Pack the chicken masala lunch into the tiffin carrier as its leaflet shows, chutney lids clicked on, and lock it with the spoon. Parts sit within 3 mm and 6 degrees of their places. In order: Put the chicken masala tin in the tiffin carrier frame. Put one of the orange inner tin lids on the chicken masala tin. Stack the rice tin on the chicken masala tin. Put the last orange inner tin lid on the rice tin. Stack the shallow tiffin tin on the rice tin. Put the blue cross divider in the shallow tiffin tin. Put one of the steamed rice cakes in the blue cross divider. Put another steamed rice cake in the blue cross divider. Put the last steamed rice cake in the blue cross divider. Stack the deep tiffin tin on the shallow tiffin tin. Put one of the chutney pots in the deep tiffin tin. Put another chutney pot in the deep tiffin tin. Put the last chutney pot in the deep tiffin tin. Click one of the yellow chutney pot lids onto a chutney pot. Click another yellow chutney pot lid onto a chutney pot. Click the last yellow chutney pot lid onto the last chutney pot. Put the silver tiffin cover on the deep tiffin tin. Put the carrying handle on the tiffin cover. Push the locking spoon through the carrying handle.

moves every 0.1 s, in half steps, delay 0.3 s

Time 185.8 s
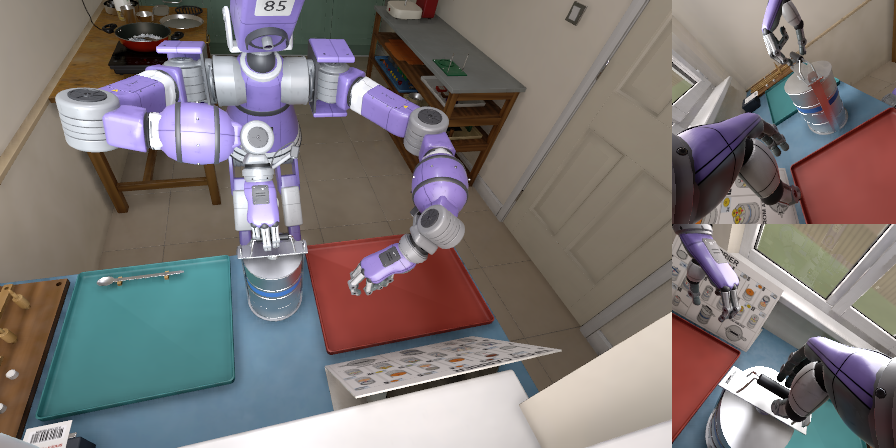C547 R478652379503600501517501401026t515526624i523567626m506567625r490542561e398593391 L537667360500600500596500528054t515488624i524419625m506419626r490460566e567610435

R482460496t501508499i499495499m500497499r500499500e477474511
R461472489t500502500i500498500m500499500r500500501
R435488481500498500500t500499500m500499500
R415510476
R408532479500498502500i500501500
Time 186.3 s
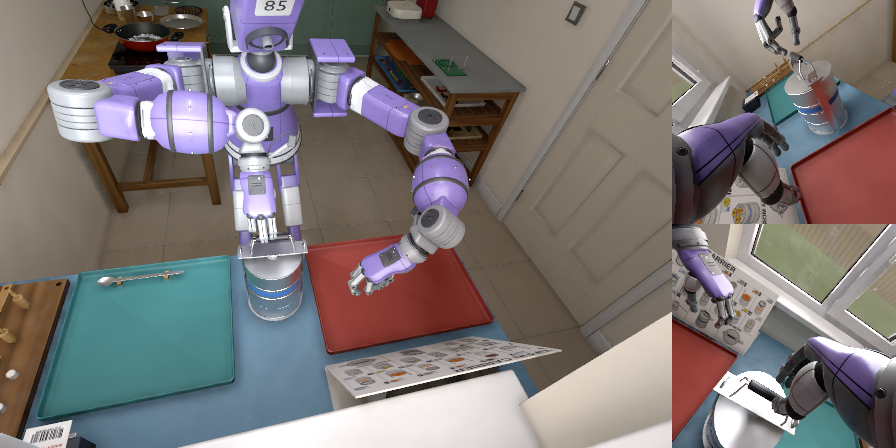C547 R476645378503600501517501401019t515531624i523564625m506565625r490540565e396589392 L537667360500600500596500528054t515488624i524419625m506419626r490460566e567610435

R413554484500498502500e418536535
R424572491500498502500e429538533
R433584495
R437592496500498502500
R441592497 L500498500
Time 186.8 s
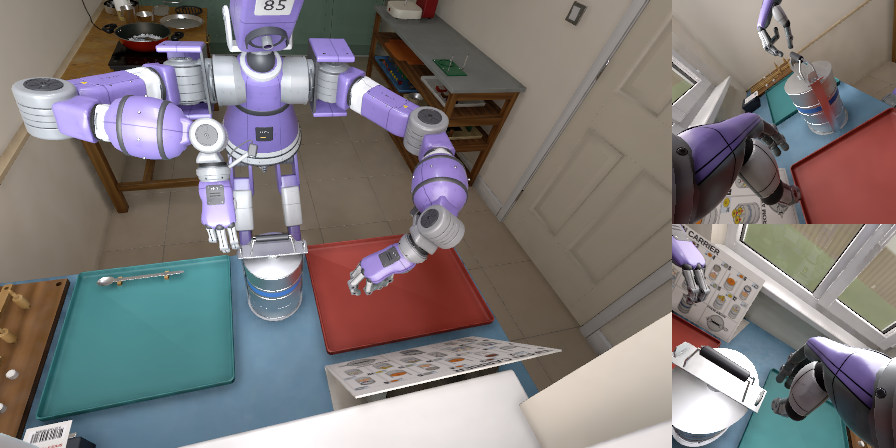C547 R457650374502600501518501402022t515528624i524565626m506565625r490541566e375594400 L537667360500600500596500528054t515488624i524419625m506419626r490460566e566610435

R441596497500498500500
R440594501500498500500e461538536
R437592504
R439586517498498502500
R435584532
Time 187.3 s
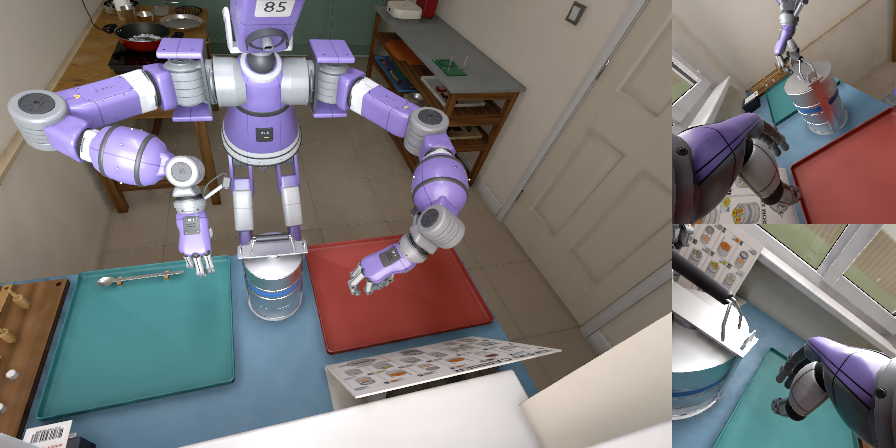C547 R439675373501600501520501402022t515528624i524565626m506565625r490541567e362607408 L537667360500600500596500528054t515488624i524419625m506419626r490460566e567610435

R438568547498498500500
R439560560500498500500
R449548562
R466534550500498500500
R480522532
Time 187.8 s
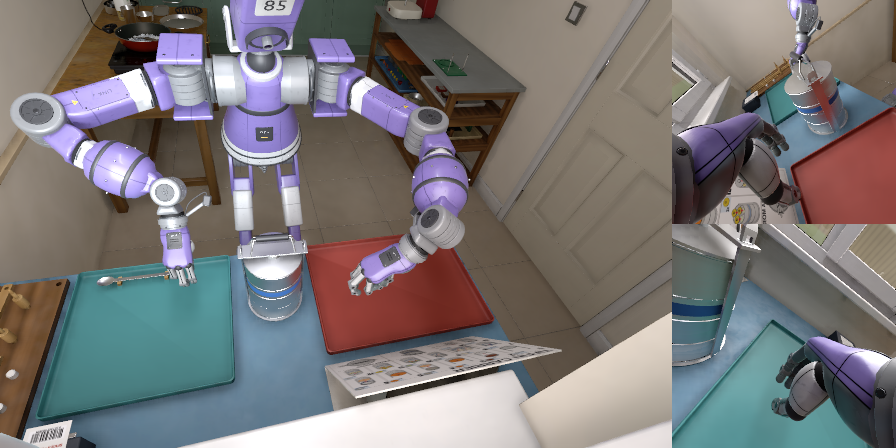C547 R423696380500600500522500402022t515528624i524565626m506565625r490541567e352615420 L537667360500600500596500528054t515488624i524419625m506419626r490460566e567610435

R493510515
hold
hold
R500522500
R502544502e516512475
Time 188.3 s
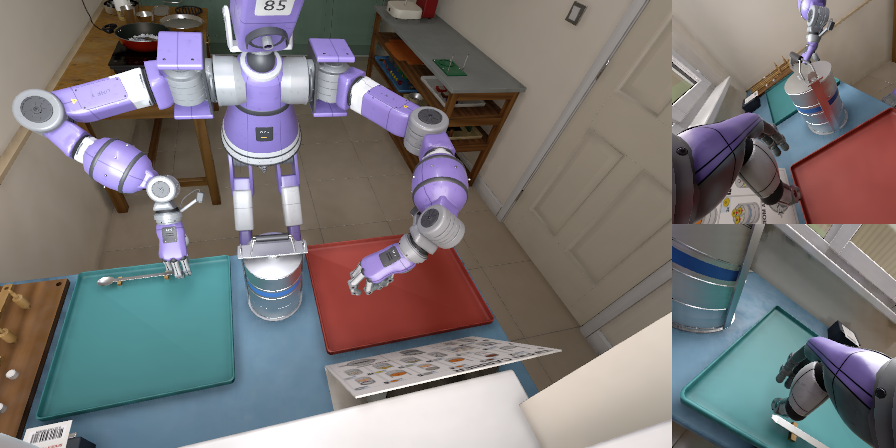C547 R417702389500600500523500403022t515528624i524565626m506565625r490541567e346617429 L537667360500600500596500528054t515488624i524419625m506419626r490460566e567610435

R501552504
R498546502
R488530499
R481512496
R473500494e484498527
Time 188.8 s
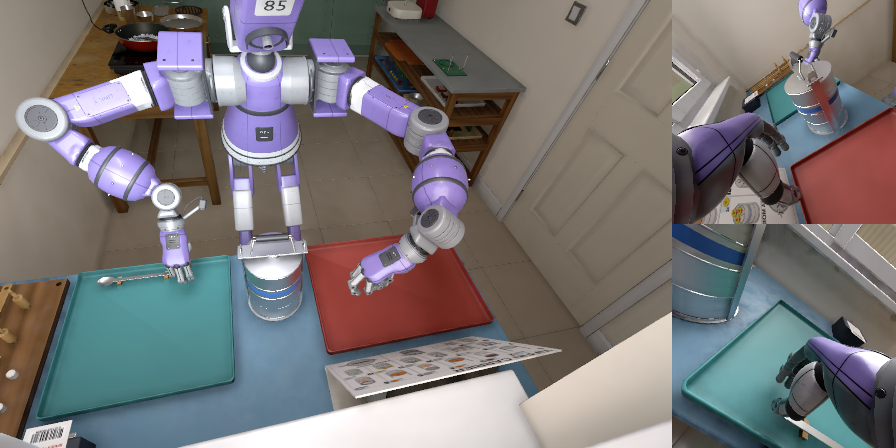C547 R417710390500600500523500403022t515528624i524565626m506565625r490541567e348620425 L537667360500600500596500528054t515488624i524419625m506419626r490460566e567610435

R471498493
R469500493
R475496492
R486480497
R490466498
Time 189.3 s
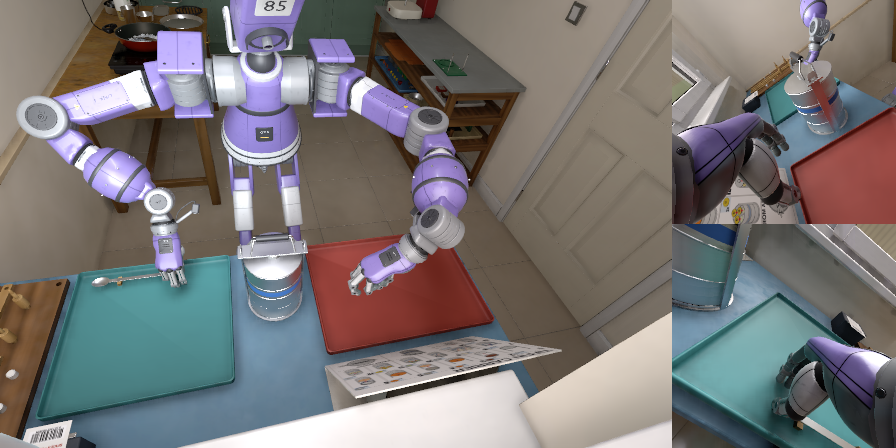C547 R411713389500600500523500403022t515528624i524565626m506565625r490541567e347620429 L537667360500600500596500528054t515488624i524419625m506419626r490460566e567610435

R478468497
R454480496498500500500
R426490491
R404496488498500502500
R392496488496500499500
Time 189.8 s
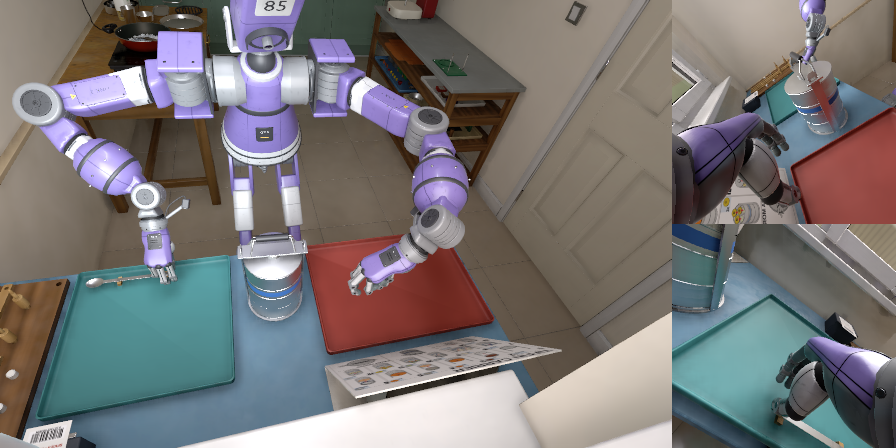C547 R407708388500600500523500403022t515528624i524565626m506565625r490541567e343617435 L537667360500600500596500528054t515488624i524419625m506419626r490460566e567610435

R392496488496500499500
R398496489
R406498489498500500500
R430498490
R450498493498502500500
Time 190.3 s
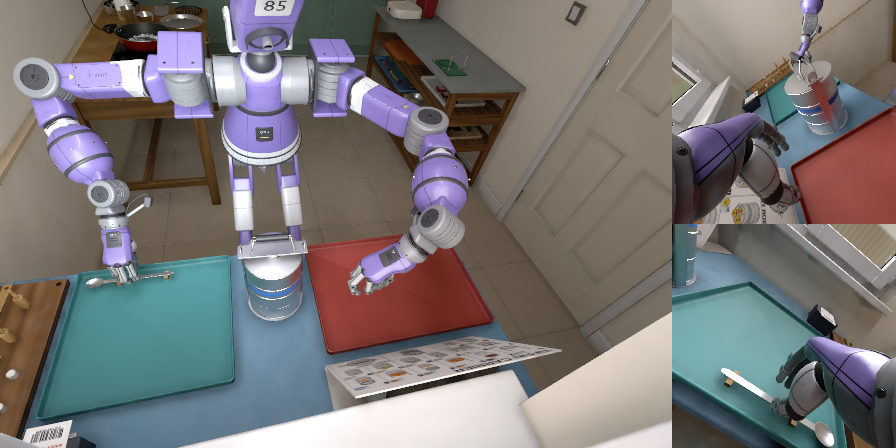C547 R384706385501600497523497403022t515528624i524565626m506565625r490541567e337611452 L537667360500600500596500528054t515488624i524419625m506419626r490460566e567610435

R470498495
R480498497
R492500500
hold
hold
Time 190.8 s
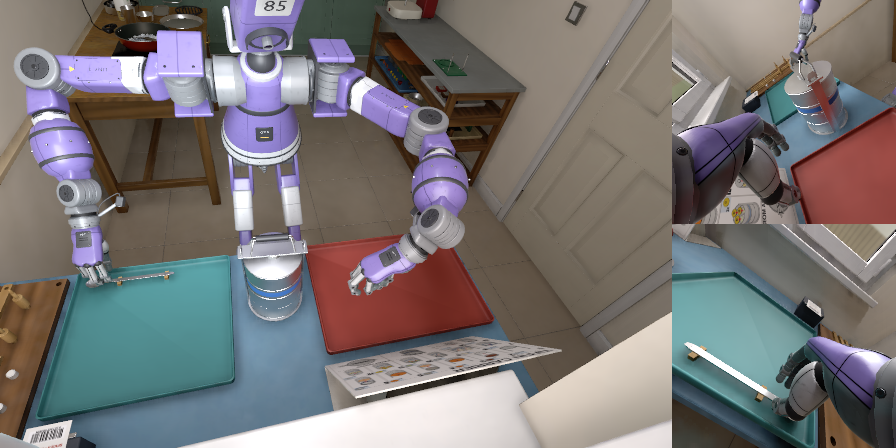C547 R367705383501600496523496403022t515528624i524565626m506565625r490541567e337607457 L537667360500600500596500528054t515488624i524419625m506419626r490460566e567610435

R499516496500498500500
R497530493t500502500i500496500m500498500
R499536496500498500500t500504500i500494500m500495500
R500532500t500504500i500494500
R500520500t500504500i500494499m500495500
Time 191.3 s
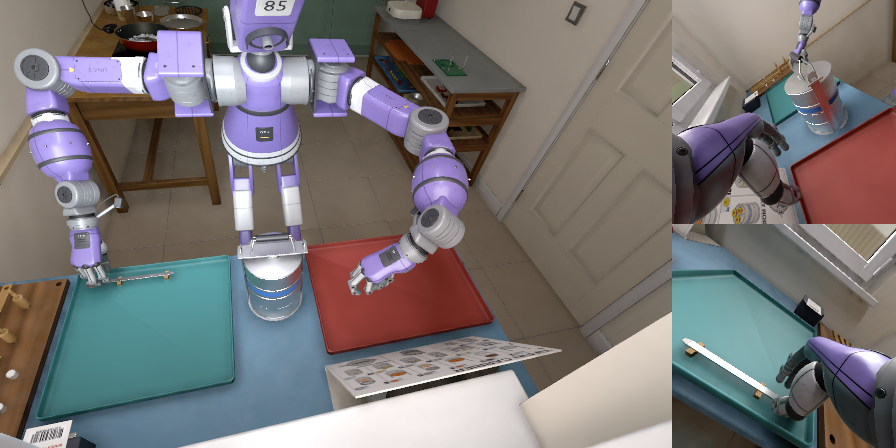C547 R366707382501600496523496403022t515528624i524565626m506565625r490541567e337608457 L537667360500600500596500528054t515488624i524419625m506419626r490460566e567610435

Rt500504500i500494499m500495500
Rt500504500i500494500m500495500
Rt500502500i500501500m500495500
Rt500501500i500499500m500499500
Rt500507498i499496498m500498498r500500499
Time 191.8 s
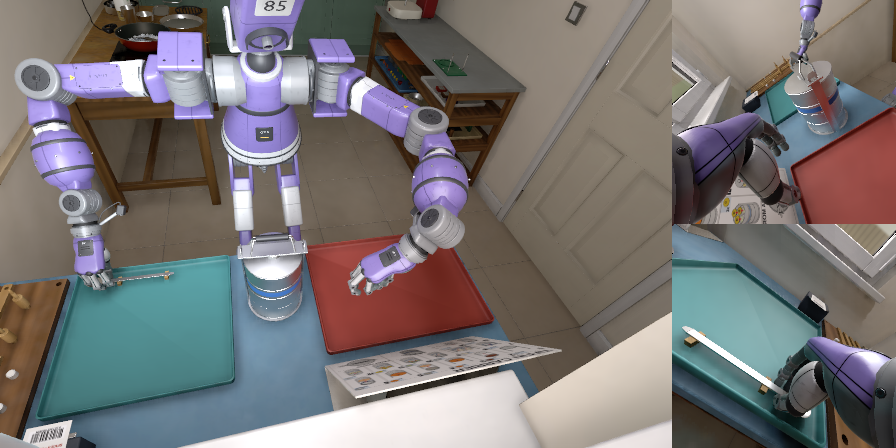C547 R365713382501600496524496403008t515534624i524557625m506558625r490541567e337611453 L537667360500600500596500528054t515488624i524419625m506419626r490460566e567610435

Rt501513496i499493498m500496497r500500497
Rt501517494i498492497m500493496
Rr500500497
Ri498492497r500500497
R500496500r500500497
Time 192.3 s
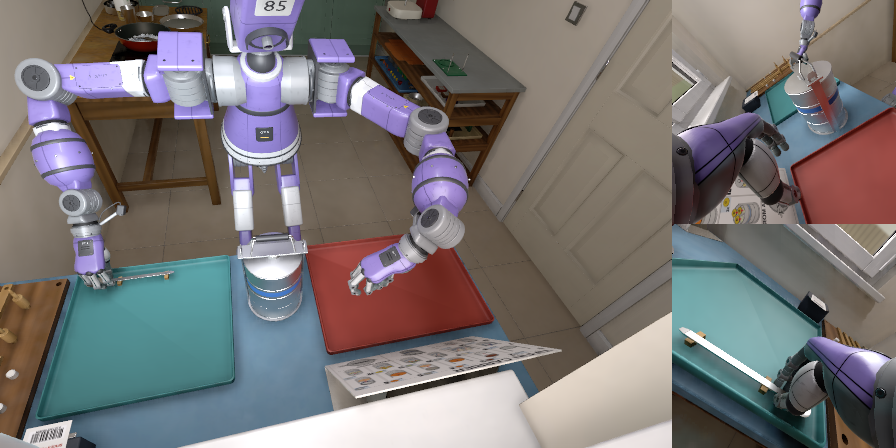C547 R365713382501600496524496403006t515535624i524556625m506556625r490541565e337611453 L537667360500600500596500528054t515488624i524419625m506419626r490460566e567610435

R502478500t502515495r500500497
R506456499
R524438495m499493497r500501497
R542428489500502500500e497478520
R561426485500502498500e499488514
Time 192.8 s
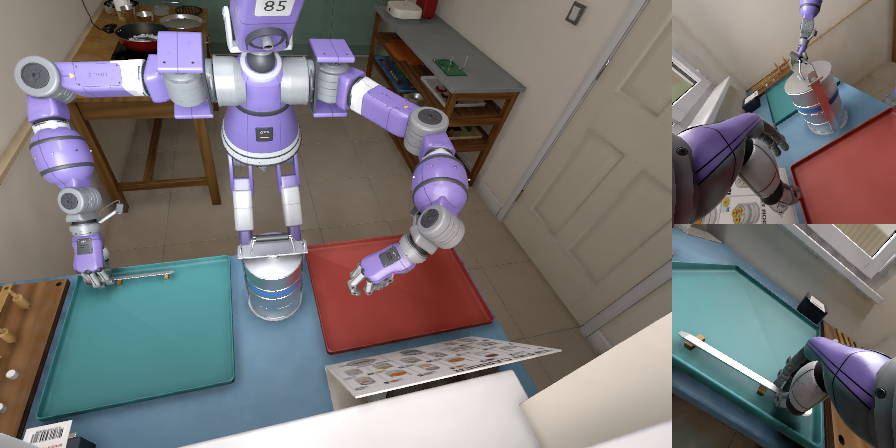C547 R366710382501600496524496403005t515536624i524556625m507556625r490541560e337610454 L537667360500600500596500528054t515488624i524419625m506419626r490460566e567610435

R574424482r500501498
R578426481500502498500
R581424479500502498500
R581426479501502496500
R581426479
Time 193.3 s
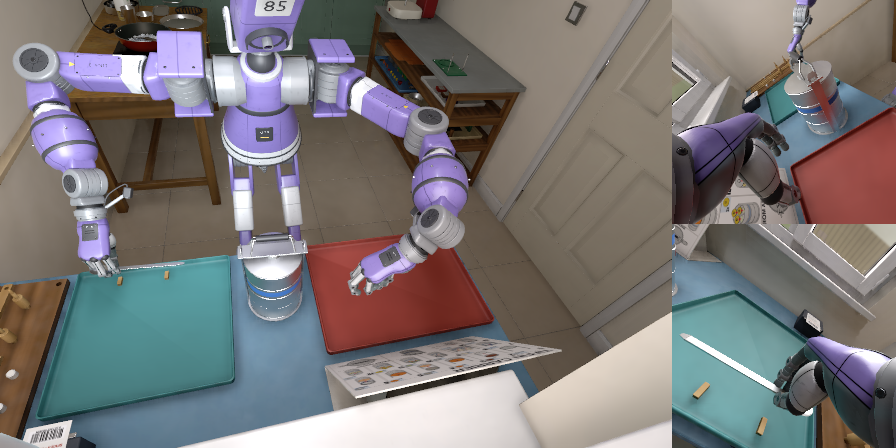C547 R379691379502600496523496403005t515536624i524556625m506556625r490542557e337606458 L537667360500600500596500528054t515488624i524419625m506419626r490460566e567610435

R579428477500502498500
R578430473500502498500
R575436468500502498500
R569444467500502498500
R555460474
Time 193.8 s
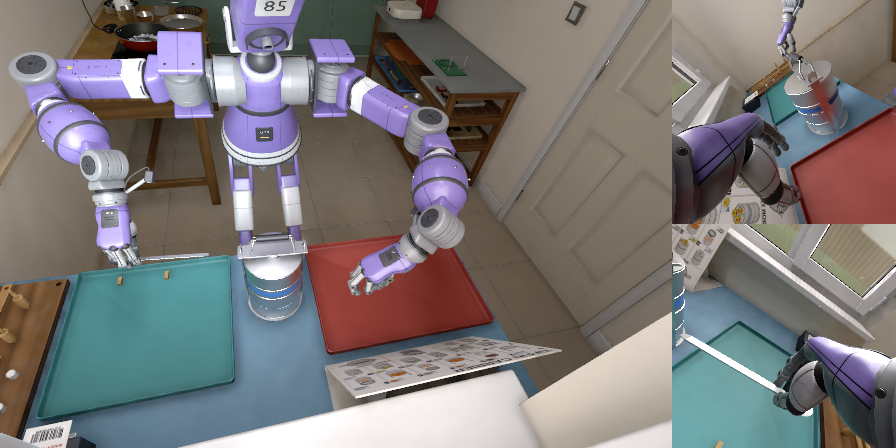C547 R400672373503600496520496402005t515536624i524556625m506556625r490542556e338608450 L537667360500600500596500528054t515488624i524419625m506419626r490460566e567610435

R542476485
R528488494
R518496500
R510498500
hold
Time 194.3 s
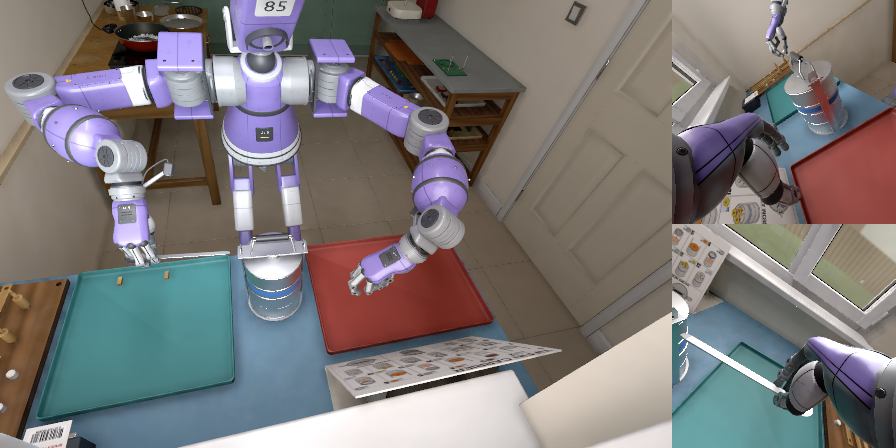C547 R414662367504600497519496402005t515536624i524556625m506556625r490542556e343611434 L537667360500600500596500528054t515488624i524419625m506419626r490460566e567610435

R500500500
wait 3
R500500500500500498500
R500500498499500496500
R500500498499500494500
R502502498501500494500
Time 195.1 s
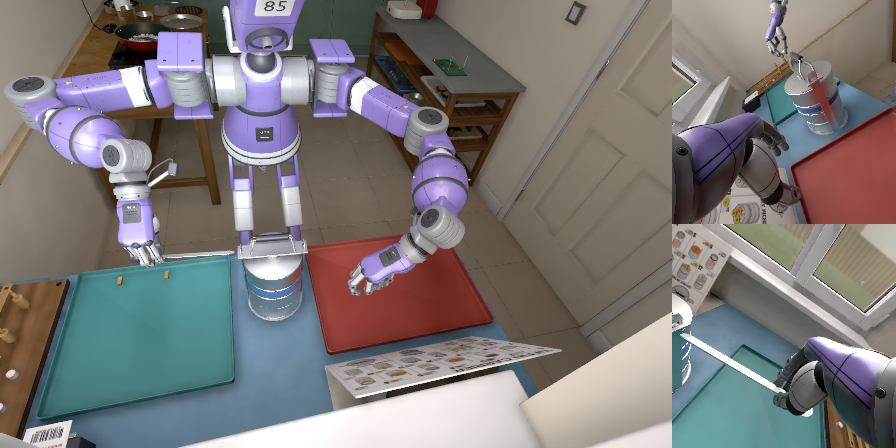C547 R416661367504600497519496402005t515536624i524556625m506556625r490542556e344612432 L537667360500600500596500528054t515488624i524419625m506419626r490460566e567610435

R504502499501500494500
R508500502
R510498502
R514498503
R514500503e505494489
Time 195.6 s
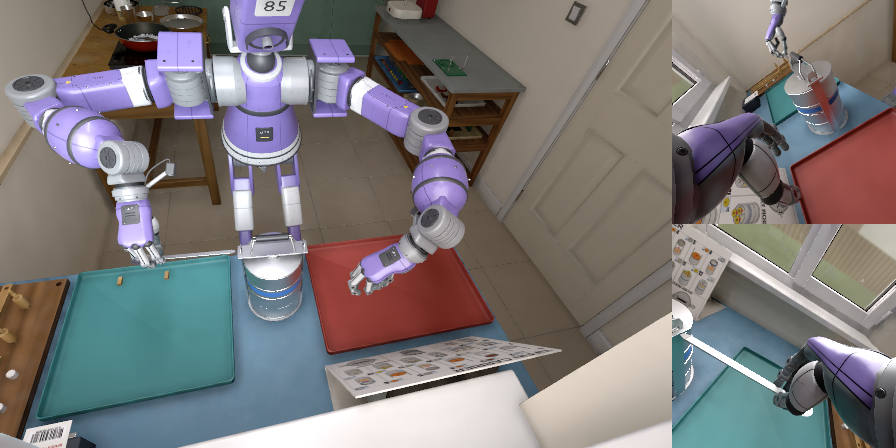C547 R417662367509600497519495402005t515536624i524556625m506556625r490542556e344612433 L537667360500600500596500528054t515488624i524419625m506419626r490460566e567610435

R512500503
R512498501
R512500503
R512500503
R508500502
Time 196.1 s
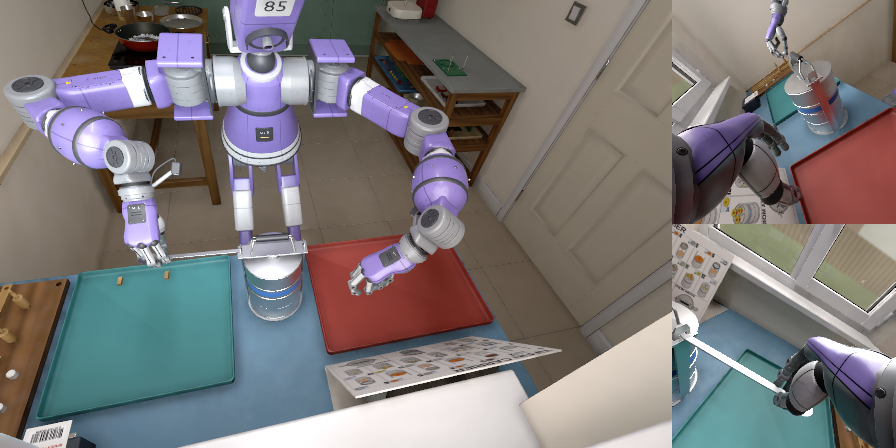C547 R420661367509600497519495402005t515536624i524556625m506556625r490542556e344611431 L537667360500600500596500528054t515488624i524419625m506419626r490460566e567610435

R504500501
hold
hold
R518500504
R536500506
R551500510
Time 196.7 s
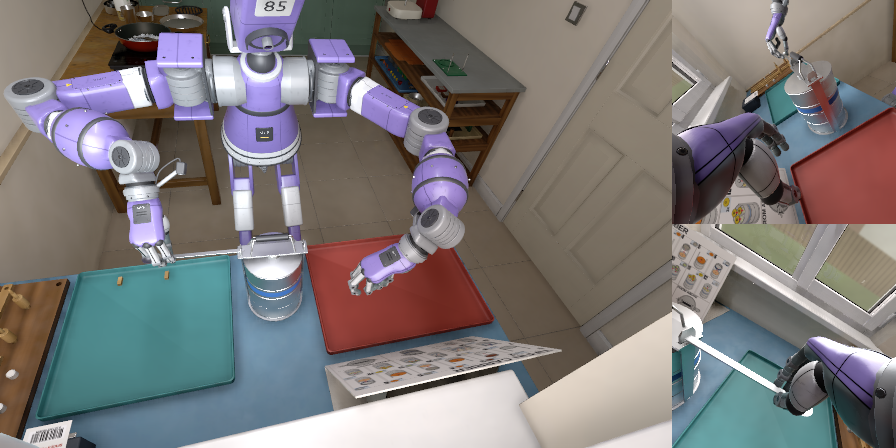C547 R422662368509600497519495402005t515536624i524556625m506556625r490542556e345612429 L537667360500600500596500528054t515488624i524419625m506419626r490460566e567610435

R557500511
R561500512
R559500511
R559500511
R559498511
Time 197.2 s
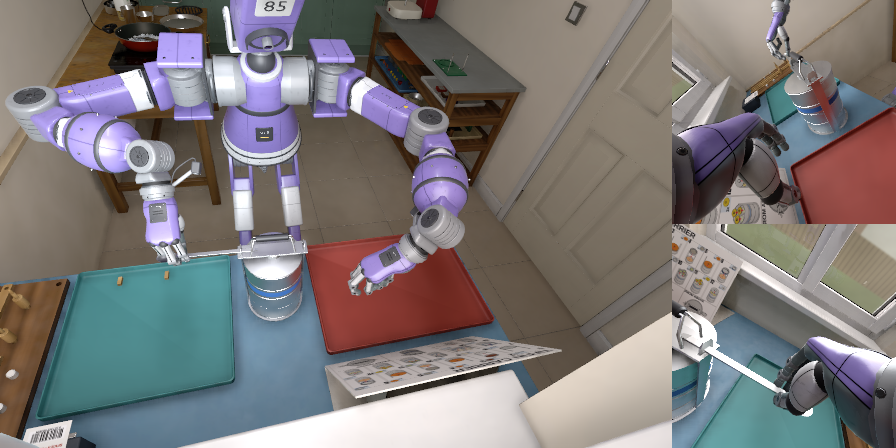C547 R429662369509600497519495402005t515536624i524556625m506556625r490542556e350613422 L537667360500600500596500528054t515488624i524419625m506419626r490460566e567610435

R561498512
R557500511
R549500509
R537500508t502512496i499493497m499495498r500501500
R521500505t501504499i500498499m500498499r500501500
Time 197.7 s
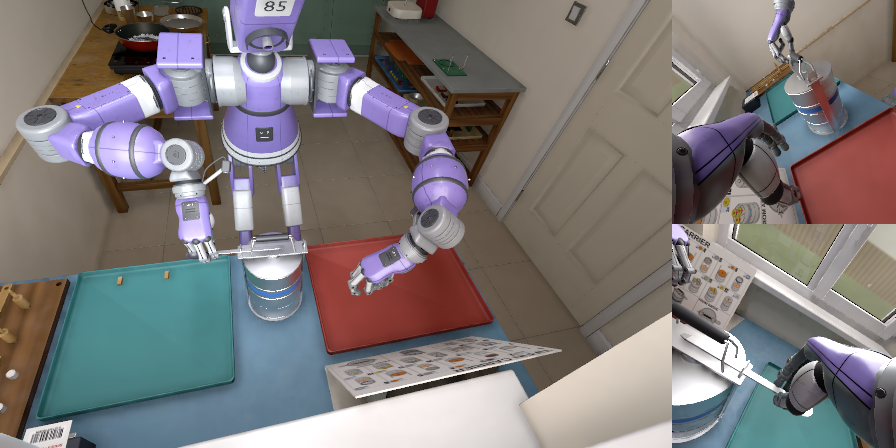C547 R446662373509600497519495402005t515536624i524556625m506556625r490542556e361617409 L537667360500600500596500528054t515488624i524419625m506419626r490460566e567610435

Rt500499500i500501500m500501500r500499500
Rt500499500i499501500r500499500
Rt500498500i499502500m500502500
Rt500498500i500502500m500503500
Ri500502500
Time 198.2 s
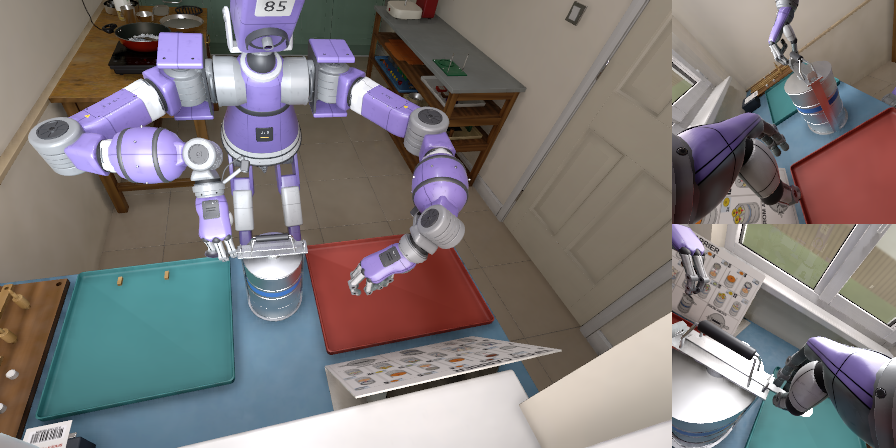C547 R454662374509600497519495402007t516534624i524557625m506556625r490543556e369619403 L537667360500600500596500528054t515488624i524419625m506419626r490460566e567610435

Ri500503500m500503500r500499503
R500498500t500501500r500499505
R498484500t500501500r500499506
R493472496500500502500r500499506e496478501
R474474488501500504500r500499505
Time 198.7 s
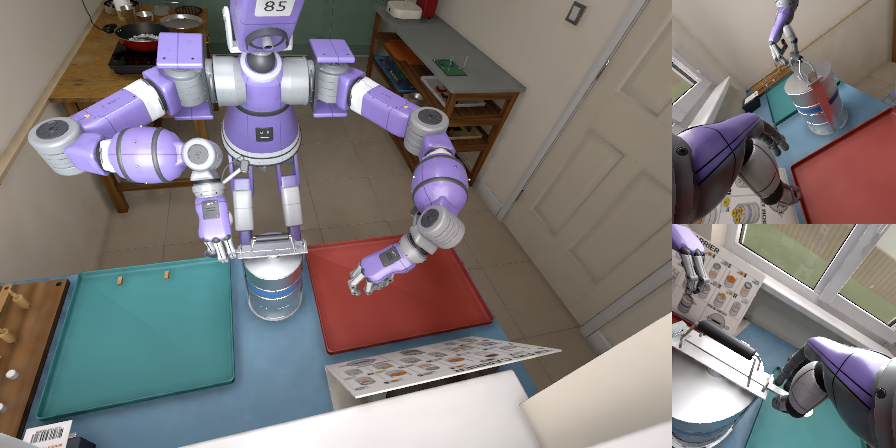C547 R454662374509600497519495402013t515532624i524560625m506560625r490541558e369619403 L537667360500600500596500528054t515488624i524419625m506419626r490460566e567610435

R453486479503500507500
R436498473504500509500
R434502473506500512500
R450512478504500509500
R468520487
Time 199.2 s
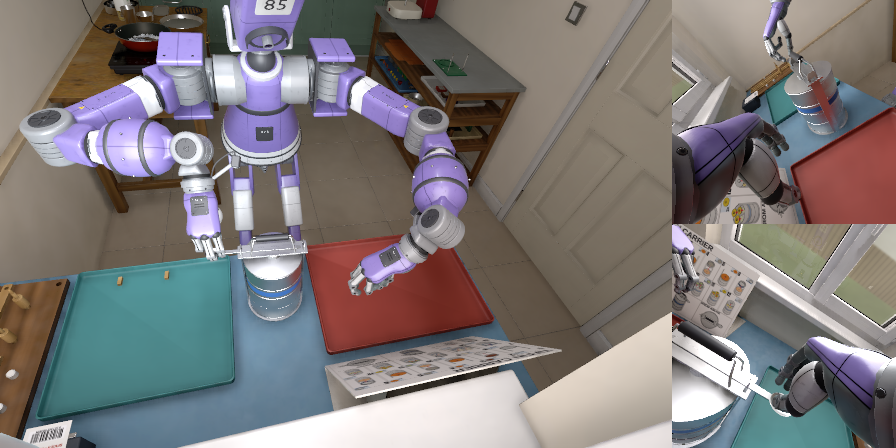C547 R448657371506600498519497402013t515533624i524561625m506561625r490540565e365615406 L537667360500600500596500528054t515488624i524419625m506419626r490460566e566610435

R487524495
R494518499
R500510500
hold
hold
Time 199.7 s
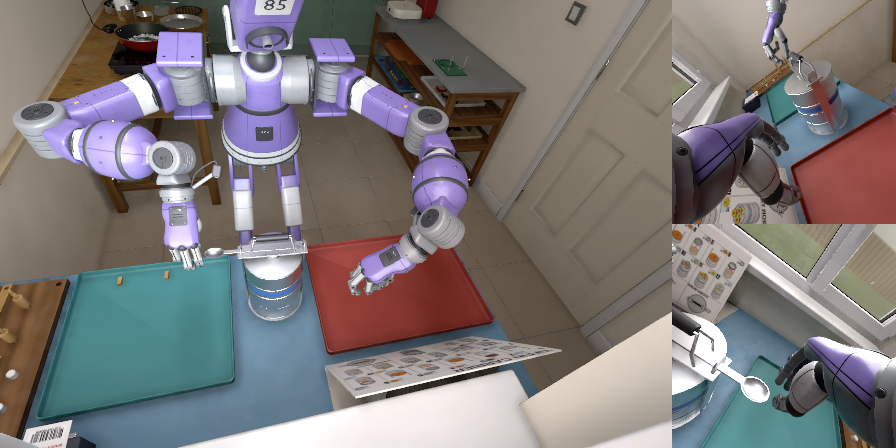C547 R438661367501600500519500402013t515533624i524561625m506561625r490540566e359615411 L537667360500600500596500528054t515488624i524419625m506419626r490460566e566610435

hold
R504500501500500502500
R506500501502500502500
R510500502502500502500
R510500502
R512500503
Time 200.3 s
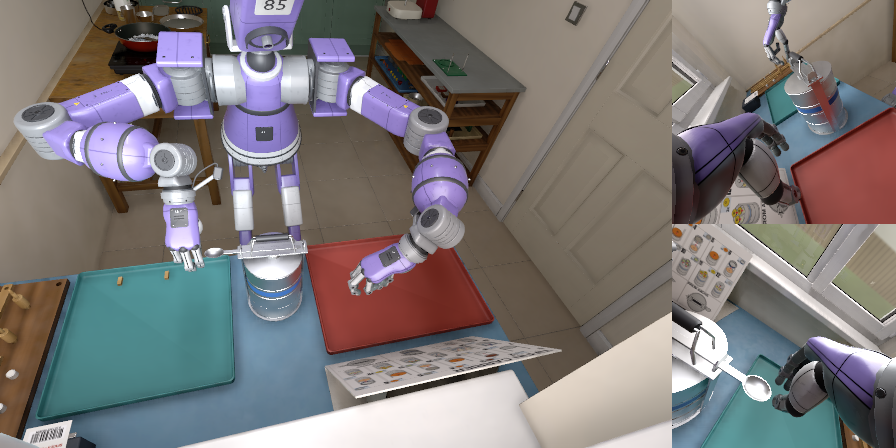C547 R438662368500600500519500402013t515533624i524561625m506561625r490540566e359615411 L537667360500600500596500528054t515488624i524419625m506419626r490460566e566610435

R512500501
R512500501
R512500501
R512500503
R512500503e510494490
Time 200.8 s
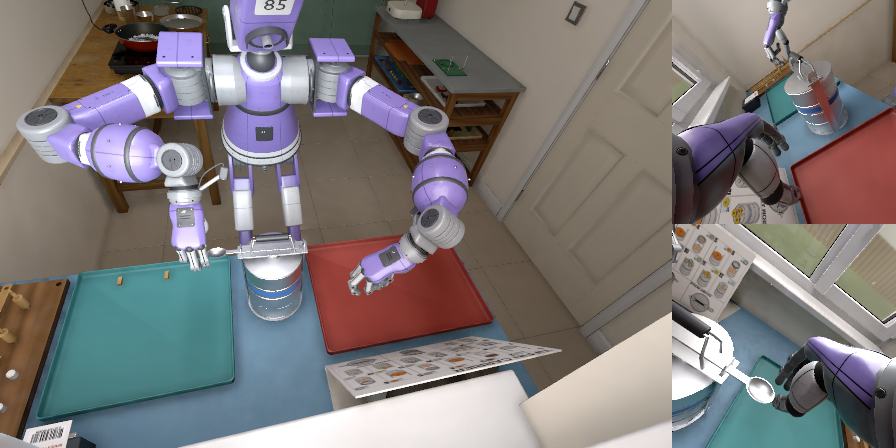C547 R441662368499600501519501402013t515533624i524561625m506561625r490540566e362616409 L537667360500600500596500528054t515488624i524419625m506419626r490460566e566610435

R512500503
R514500503
R512500503
R512500503
R512500503
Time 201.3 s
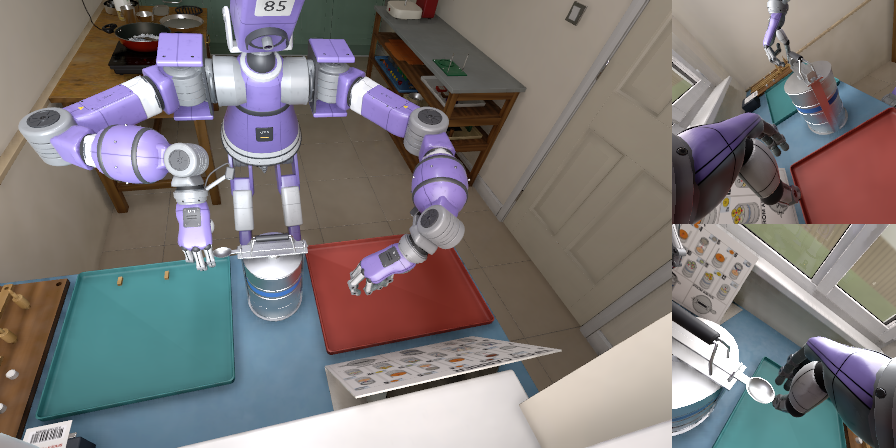C547 R444662369499600501519501402013t515533624i524561625m506561625r490540566e364615406 L537667360500600500596500528054t515488624i524419625m506419626r490460566e567610435

hold
hold
hold
R478490499t500495500i500505500m500505500
R453480498t500492500i500508500m500508500
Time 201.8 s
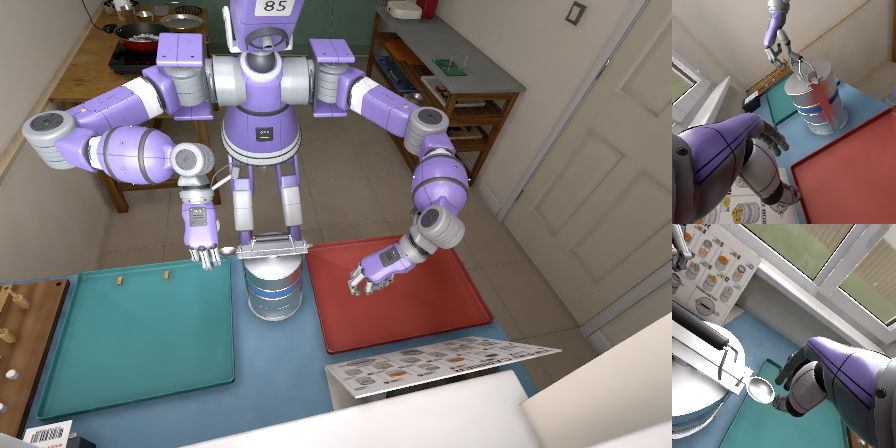C547 R447662369499600501519501402013t515533624i524561625m506561625r490540566e367616405 L537667360500600500596500528054t515488624i524419625m506419626r490460566e567610435

R428470500
R415464503
R405460503
R409462502498500500500
R424468509
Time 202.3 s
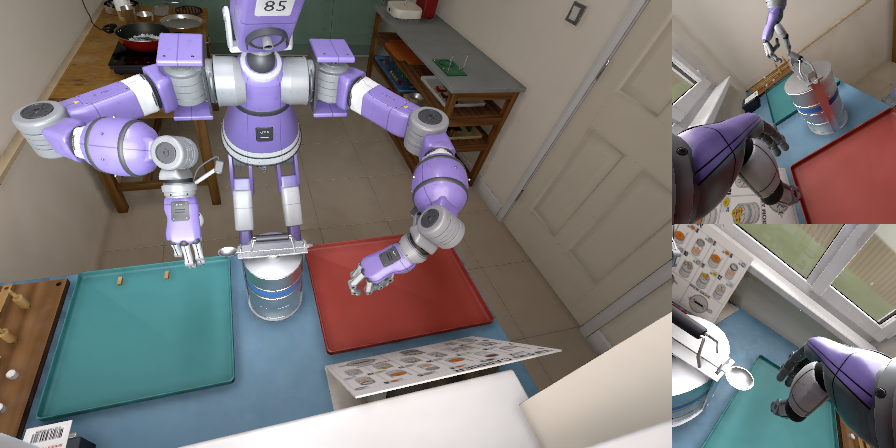C547 R436657369499600500519501402028t515525624i524568625m506569625r490540566e360614410 L537667360500600500596500528054t515488624i524419625m506419626r490460566e567610435

R443476516
R466486513
hold
hold
hold
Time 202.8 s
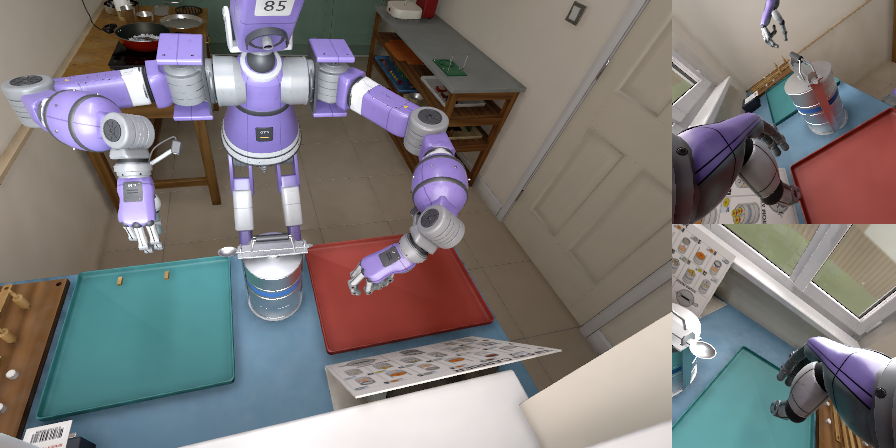C547 R417649371500600499519499402029t515525624i524569625m506569625r490540566e345609429 L537667360500600500596500528054t515488624i524419625m506419626r490460566e567610435

hold
hold
hold
hold
hold
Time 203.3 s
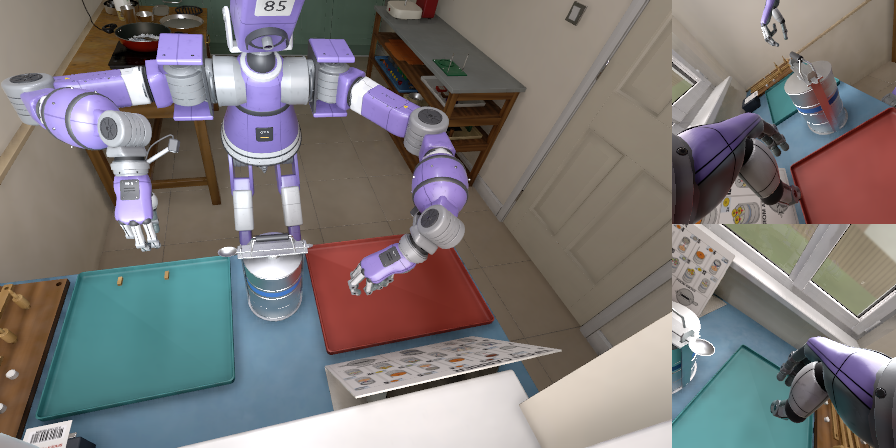C547 R416649372500600500519500402029t515525624i524569625m506569625r490540566e344609431 L537667360500600500596500528054t515488624i524419625m506419626r490460566e567610435

hold
hold
hold
hold
hold
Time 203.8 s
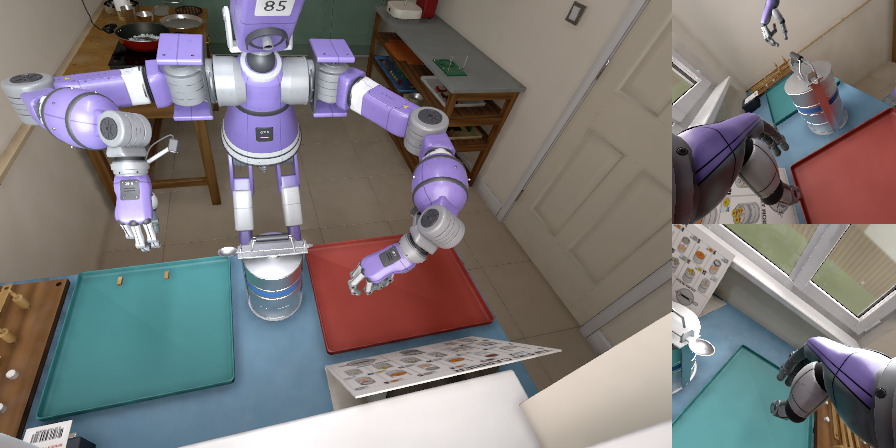C547 R416649372500600500519500402029t515525624i524569625m506569625r490540566e344609431 L537667360500600500596500528054t515488624i524419625m506419626r490460566e567610435

done
